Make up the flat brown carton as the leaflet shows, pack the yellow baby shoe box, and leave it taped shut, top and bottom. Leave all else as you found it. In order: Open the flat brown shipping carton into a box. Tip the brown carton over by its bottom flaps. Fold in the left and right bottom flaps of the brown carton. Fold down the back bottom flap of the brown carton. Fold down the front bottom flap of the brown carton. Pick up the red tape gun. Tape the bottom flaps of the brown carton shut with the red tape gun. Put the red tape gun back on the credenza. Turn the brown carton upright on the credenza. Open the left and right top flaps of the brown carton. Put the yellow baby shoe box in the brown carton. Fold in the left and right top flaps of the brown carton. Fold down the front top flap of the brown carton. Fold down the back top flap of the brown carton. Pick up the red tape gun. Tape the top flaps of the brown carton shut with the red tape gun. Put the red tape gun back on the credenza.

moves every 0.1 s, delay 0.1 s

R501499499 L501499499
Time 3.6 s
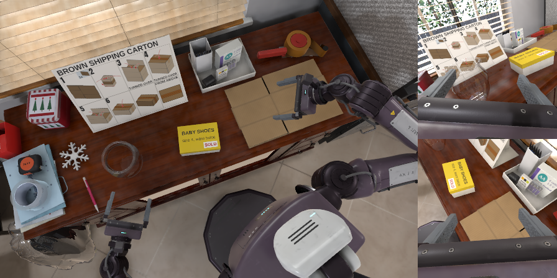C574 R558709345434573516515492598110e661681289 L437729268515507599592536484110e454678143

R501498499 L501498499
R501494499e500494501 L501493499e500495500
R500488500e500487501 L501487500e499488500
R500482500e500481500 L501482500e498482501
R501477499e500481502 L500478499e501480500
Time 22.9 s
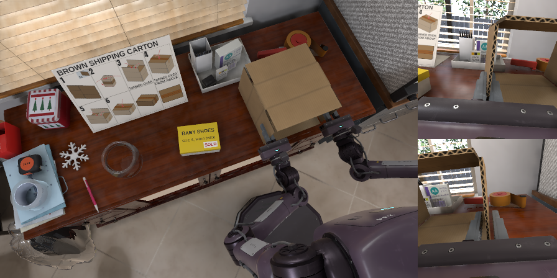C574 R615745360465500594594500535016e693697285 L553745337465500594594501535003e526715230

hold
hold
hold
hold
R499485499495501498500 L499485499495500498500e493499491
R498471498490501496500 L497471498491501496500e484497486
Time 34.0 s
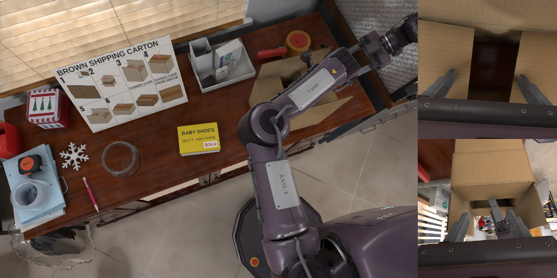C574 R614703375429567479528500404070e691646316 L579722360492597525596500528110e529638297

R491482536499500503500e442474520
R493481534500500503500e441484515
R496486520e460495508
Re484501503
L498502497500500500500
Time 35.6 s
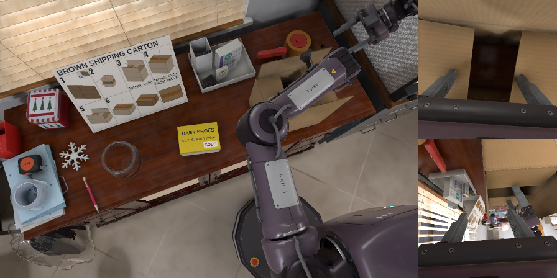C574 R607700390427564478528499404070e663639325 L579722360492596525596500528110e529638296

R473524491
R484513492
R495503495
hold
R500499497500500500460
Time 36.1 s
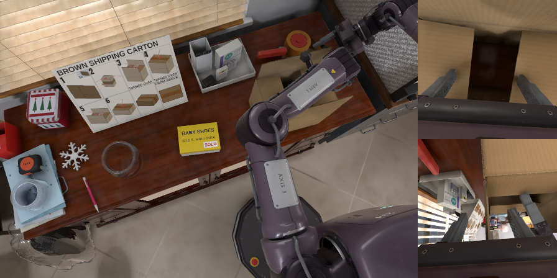C574 R598709388427564478528500404070e662644325 L579722360493597525596500528110e529638297

R499499497500500500460
R499499497500500500460
hold
R499499497501500500460
R499499497501500500460
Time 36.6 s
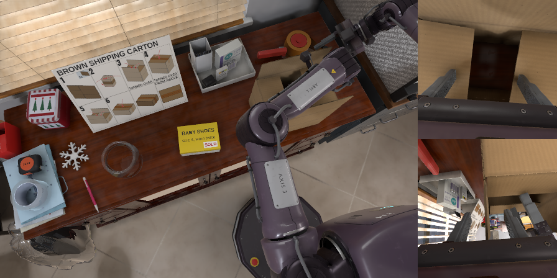C574 R598709388427564478528499404050e662644326 L579722360493596525596500528110e529638297

R499500497500500500464
hold
R499499497
hold
hold
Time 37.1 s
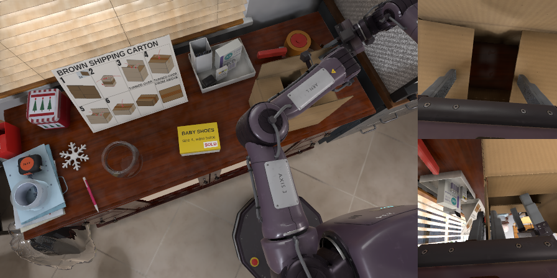C574 R598709388427564478529500404004e662644325 L579722360493596525596500528110e529638297

hold
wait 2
R500502493507500502500
R501502490514499504500
R504502489517499505500
R503502489517500505500
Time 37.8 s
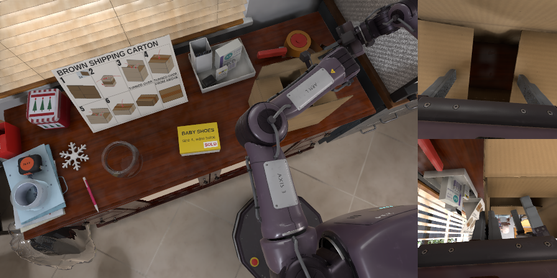C574 R598709387425564485528511405003e673647323 L579722360493597525596500528110e529638297

R503503490517499505500
R501503491517499505500
R501504491518499506500
R502504491518499506500
R502505491517499506500
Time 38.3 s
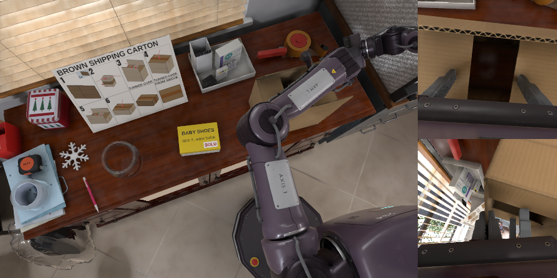C574 R600710382418557508525547415003e698658310 L579722359493597525596500528110e529638297

R501505492517499505500
R501506492517499505500e514507486
R501506493517499506500e512506487
R501506493517499505500
R501506493516499505500 L499499498
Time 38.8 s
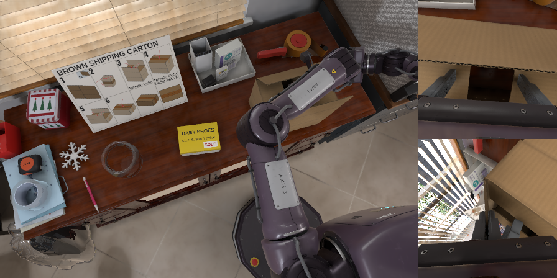C574 R601712379414545523519572433003e705661303 L579722360493597525596500528110e529638297

R501505494513499504500 L502484495e504482499
R501503495509499503500 L506467493500501500460e506463496
R500502496506499502500 L507462491502503499460e502463494
R499502496505499501500 L505465489503505499460
R499502497504499501500 L498473489504509499500
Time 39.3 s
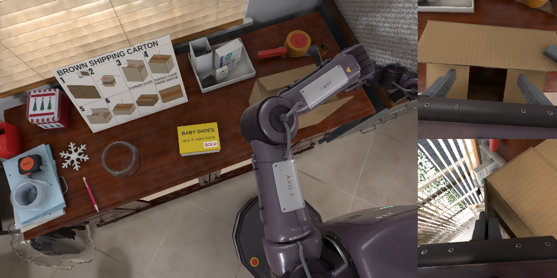C574 R601714378411534531515585449003e708663299 L582711357493596526597500526110e530626295

R499502498504500501500 L494481490506513498460
R499503498504500501500 L493485490507515497473
R499502497504500501500 L494485490508516498500
R500502497504500501500 L494485490508516498500
R500502497503499501500 L494485489508515498500
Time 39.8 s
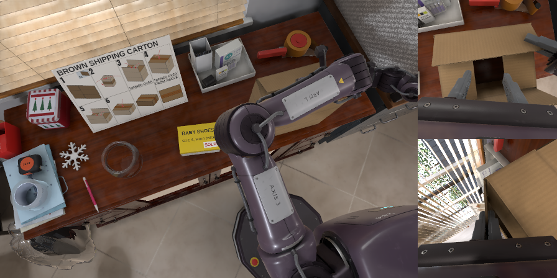C574 R601715377411530533513588455003e709664298 L580700352504592538600495502056e515619288

R500502497503499501500 L494486489508515497500
R499502497503500501500 L494488488508516497500
R499501497503500501500 L494491487507516498500
L494493487507515498500
R500501498 L494496486508515498500e474506478
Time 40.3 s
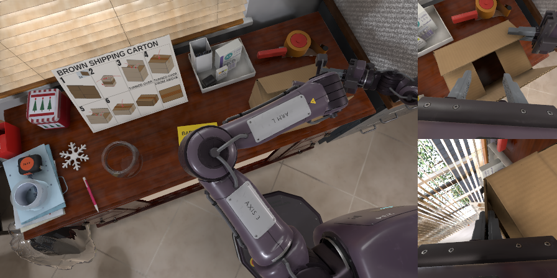C574 R601716377410527534512591459003e709665297 L577693346521585548595493470056e498619277

R500501498502500500500 L494499484508516498500e474508476
L494500484508516497500
L494501484507515497500
R499500498500499500500 L494501484507515498500
L495504484508515498500
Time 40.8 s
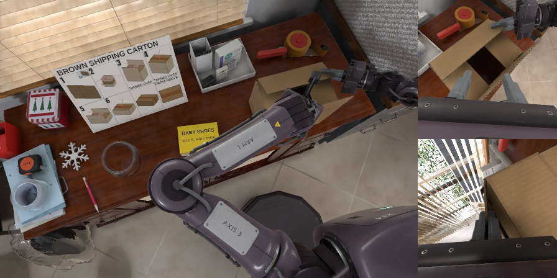C574 R601716377410527535512591461003e709666297 L574692338540576551582496443056e484625263

R500500499 L495515491506511498500
L495525501503507499500
L494522515
L492515527501501500500
L491513530e508503515
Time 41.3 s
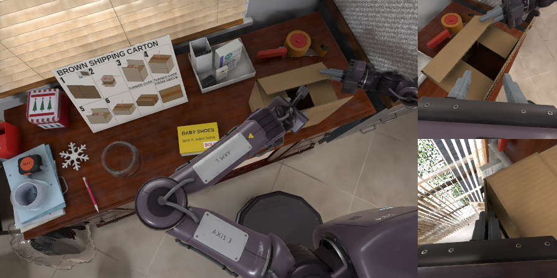C574 R601716377410527535512591460003e709666297 L570701339550571550570500429056e479634259

R500501497501499501500 L490516530
R500502496504498502500 L490522527
R500503496507498502519 L492528521
R500502496505498502500 L494521511
L497510502
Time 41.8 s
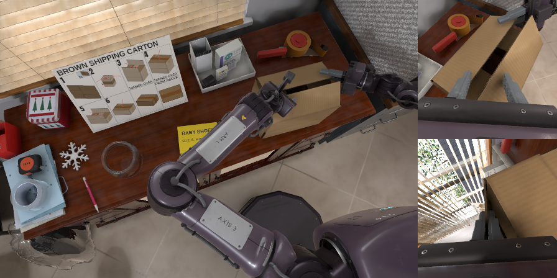C574 R601717377410523538510594467003e709667296 L566711354551570550570500428056e483637266

hold
hold
hold
R500501498
R504498498
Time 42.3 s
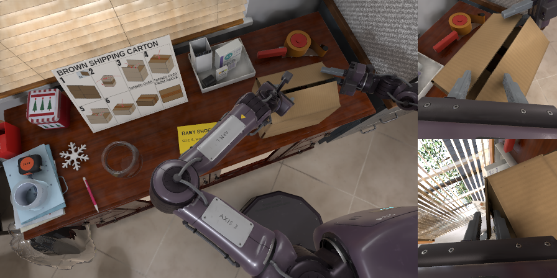C574 R601716376410521537509594468021e709667296 L566712354551570550570500428057e483638266

R510495496
R525491490 L498505499
R537487484 L498508499
R538486484 L498513498
R532485487 L498517498
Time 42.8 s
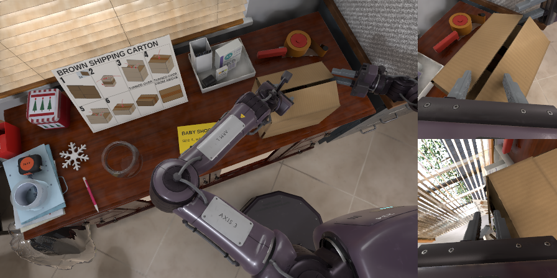C574 R612713372410522537510594467022e715662290 L566712354551570550570501428056e483638266

R526485491 L498520498
R522486493 L499522497
R512491495 L499516496
L499509495
hold
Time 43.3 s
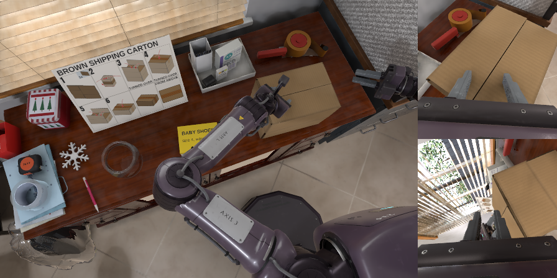C574 R626706368410522537510594467022e722653281 L566719355551569551570501429056e484641267

hold
hold
hold
R500499500
R501499501
R500499501
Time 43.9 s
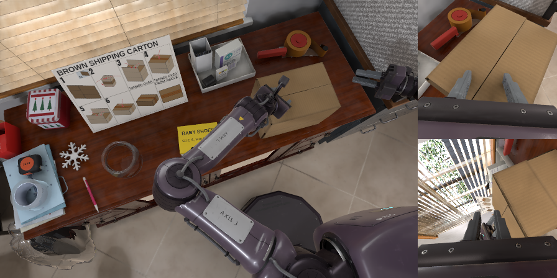C574 R626706368409522536510594467022e722653281 L566719355551570551570501429056e484641267

hold
hold
R499500501499501499533
R497501511494504498500
R495503521488507498500
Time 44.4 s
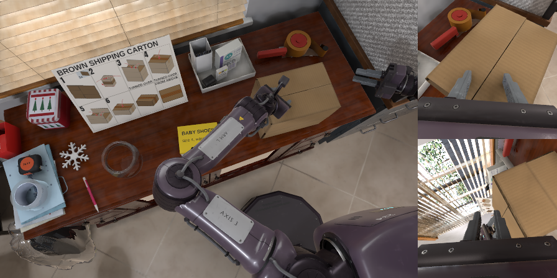C574 R626707371411525538510592463022e721654282 L566719354551570551570501429056e484641267

R495504525485509497500
R495505524485509496500
R495504525485509496500
R495505525485510497500e486503522
R495505524485510497500e485502522
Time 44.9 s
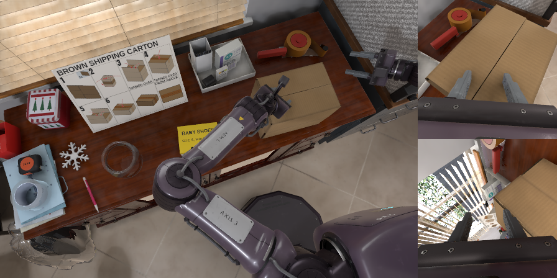C574 R623709384419540542507579439055e717657289 L566719355551570551570501429056e484641267

R495504524486509496500
R495505523486509496500
R495504524485509497500
R495504524485509497500
R495504523485510496500
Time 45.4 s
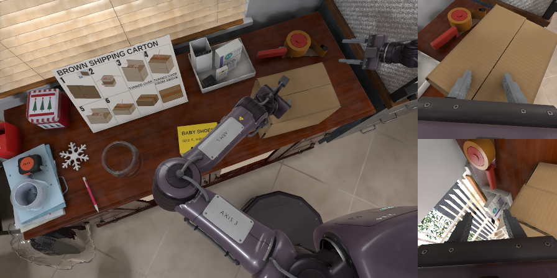C574 R621712398429557542498558419055e708658301 L566719355551570551570501429056e484641267

R495504522485510496500
R495503521487509496500
R497502512492505498500
R499500503
hold
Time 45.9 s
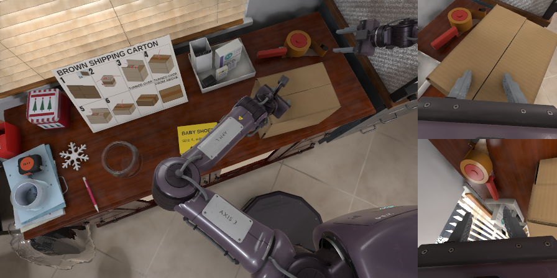C574 R619715408438569537489539409055e694657313 L566719355551569551570501429056e484641267

hold
hold
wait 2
L500505497 B500499501
L501505497498501501500 B501498503
L503505497 B502498505
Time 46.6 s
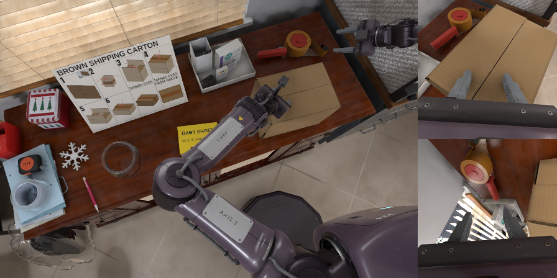C574 R619714408438569537489539409055e694657314 L566719354551570550570500429056e484641267

L504505497499501501500 B502497507
L504505496499502501500 B502496508
L505505495499502501500 B503495510
L506505496499502501500 B503495511
L506505496499502501500 B503494513
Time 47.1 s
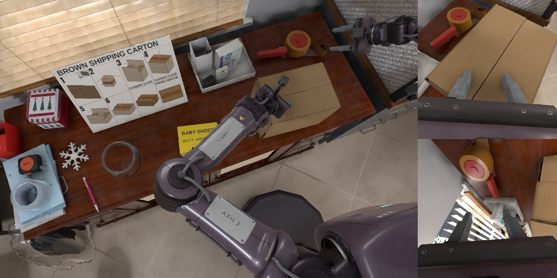C574 R615714410437569536491540409055e692657317 L566719355551570550570501428056e485641266

L507505496499503501500 B504493514
L508505495498503501500 B504493515
L509505495498503501500 B504492516
L510505495499504501500 B505491518
L511505494499504500500 B506491519
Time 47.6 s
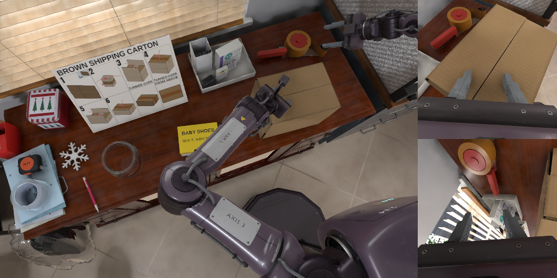C574 R607714414435569532497539408055e689657327 L566719355551570550570500428056e488641264

L512505494499504500500 B506491520
L511505495499504501500e506498509 B506490521
L512505494499505501500 B506490521
L512505494499505501500 B506490522
L513505494498505501500 B506489523
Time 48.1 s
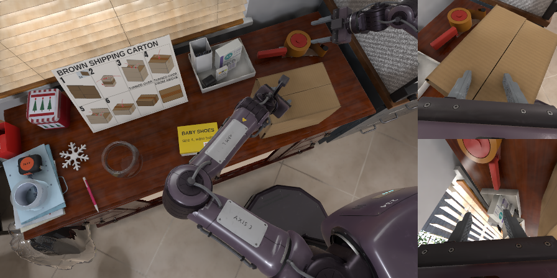C574 R597715418433569527504539408055e686657336 L566719355551570550570500428056e490640263

L513505494498505501500 B506489523
L513505494499504501500 B506489523
L513505494499504501500 B507489524
L513505494499505501500 B507489524
L512505495499505501500 B507489523
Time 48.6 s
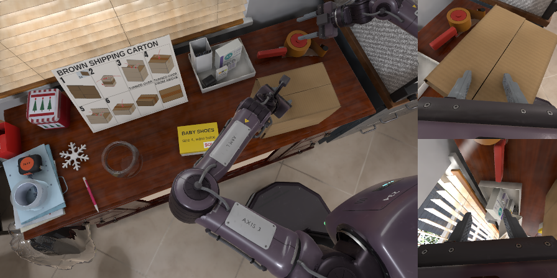C574 R582714421430569520513540409055e678657351 L567719355551570550570500428056e494640260

L513505494499505501500 B506489523
L513505494499505501500 B506489523
R500499498 L513505493498505501500 B506489523
L512505494498504501500 B506489523
L512505495499504500500 B506489522
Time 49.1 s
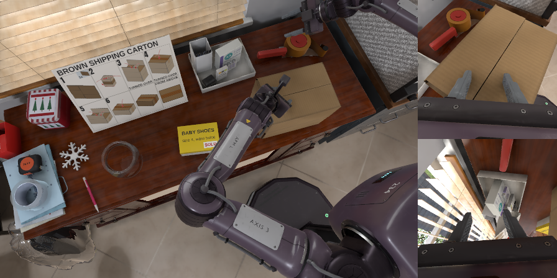C574 R571714424429569514520540410055e673657360 L567719355551570550569500428056e497640259

L512505494499504500500 B506490521
L511505494499504501500 B506491520
L510505494499504501500 B506491519
L510505495499504501500 B505491518
L510505495498503501500 B505492517
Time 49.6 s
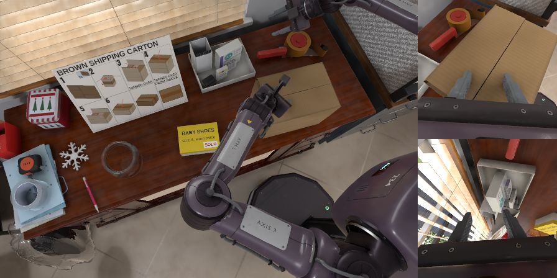C574 R557714425428569508528539413055e665657371 L567719355552570550569501428056e500640258

L510505495498503501500 B504492516
L509505495499503501500 B504493515
L508505495499503501500 B504494514
L507505495499502500500 B503494512
L505505495499502500500 B503495510
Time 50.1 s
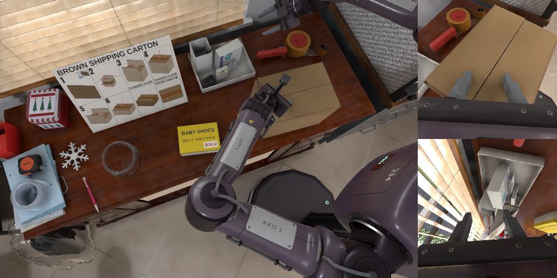C574 R550714425428569504533539414055e660657377 L567719355551570550569501428056e502640257

L505505495499502501500 B503496509
L504505496 B502497507
L503505496498501501500 B501497506
L503505496 B501498504
B501499503
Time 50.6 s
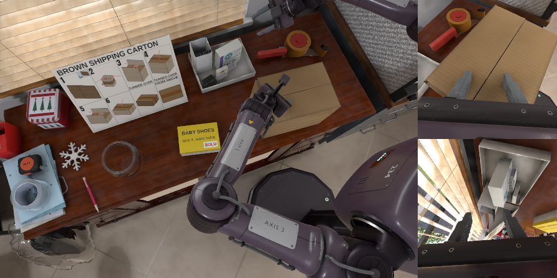C574 R544714425427569501536539415055e656657380 L567719355552570549569500428056e503640256

L501505497
hold
hold
hold
R520504501496503496500 L500499499500500500500
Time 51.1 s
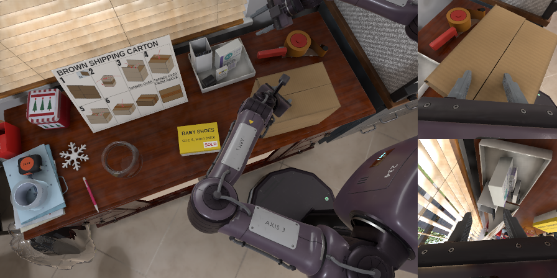C574 R544714425427569501536539416055e656657381 L566719355551570550569500428056e503640256

R539509504491507492500
R546509505490508491500
R546509505490508491500
R545510505490508491500
R544511504490508491500
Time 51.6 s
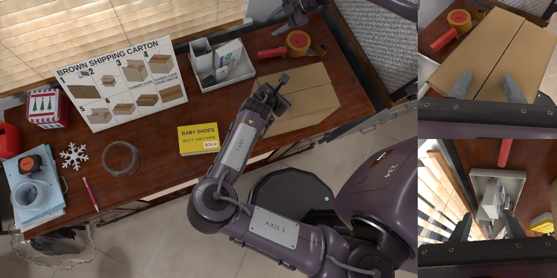C574 R563719428437578499530522407055e664655380 L566718356552569550569501428056e503640256

R540513503490507491500
R535516503491506492500
R526523502494505494500
R518531500496503496500
R508538499498502498500
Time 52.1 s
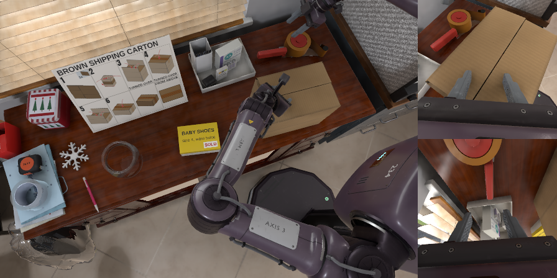C574 R584730431449586492519502402055e667656380 L566718356552569550569501428056e503640256

R501542498499501499500
R499544498500500499500
R498542498
R499525498
R500507499
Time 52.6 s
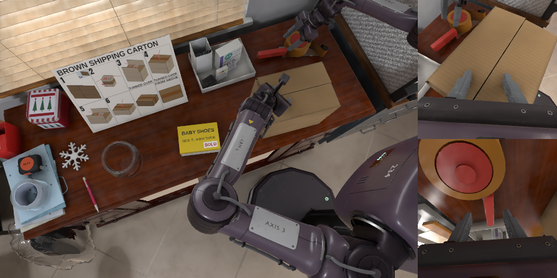C574 R585752430451586491518499402055e660664379 L566718356552569550569501428056e503640256

hold
hold
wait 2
R500498498
R500498497
hold
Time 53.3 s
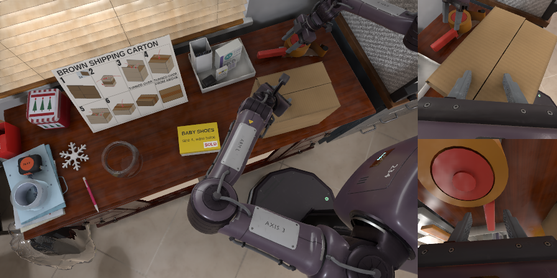C574 R585753431451586491518500402055e659665379 L566718356552569550569501428056e503640256

hold
hold
R494507497
R489516495
R487520494
R488519494
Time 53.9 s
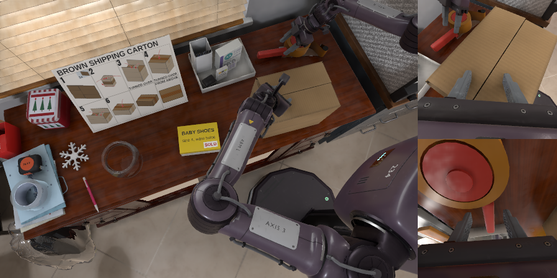C574 R582757430450586491518500402055e656667378 L566718356552569550569501428056e503640256

R488518494
R489517495
R493510496
hold
R501499498500501500500
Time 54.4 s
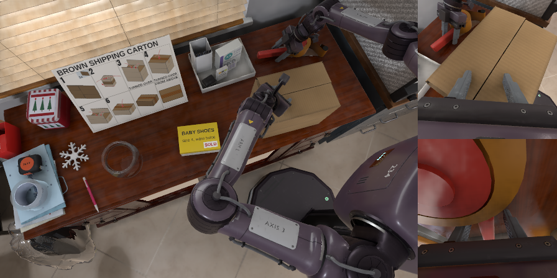C574 R576767428450586491518500402055e646672376 L566718356552569550569501428056e503640256

R501499498500501500460
R501499497500500500460
R500498497500500500460
R500498498
hold
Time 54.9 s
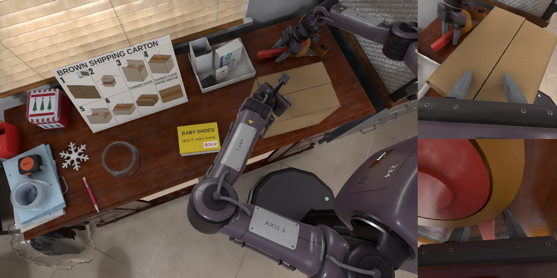C574 R576767428450586491517500401054e647672376 L566718356552569550569501428056e503640256

R500499498501500500460
R501499498501500500466
R501499497500500500500
hold
hold
